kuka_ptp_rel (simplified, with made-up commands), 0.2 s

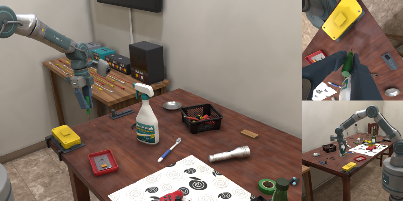R joints 30 35 91 -9 55 82, 525 -320 153, -9 -10 -99, 95 -29 -5, 17. Torso joints 108. Base. Camera -763 -755 780, 90 11 -42, 9 -99 -5

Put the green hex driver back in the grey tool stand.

PTP_REL {A1 -0.51, A2 2.16, A3 -4.35, A4 0.07, A5 0.03, A6 -16.35}
GRIP(0.0)
